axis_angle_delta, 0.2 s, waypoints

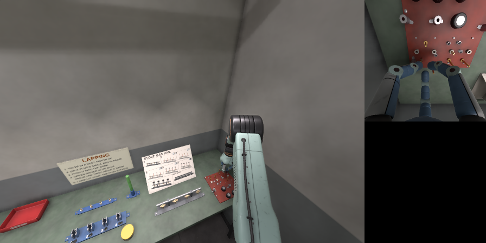R 298 -468 68, 0 1 -100, 75 66 0, 13, tips 0 -15 147, 12 7 147, -12 7 146. Base. Camera 41 151 800, 67 -56 -49, -64 -77 0

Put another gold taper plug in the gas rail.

position: -0.2 -1.2 -1.3; rotation: -0.86 0.47 -0.18 0.5; gripper: 1.3; thumb: 0.0 0.1 -0.1; index: 0.0 0.0 -0.1; middle: 0.0 0.0 0.0
base: -0.1 0.0 0.0
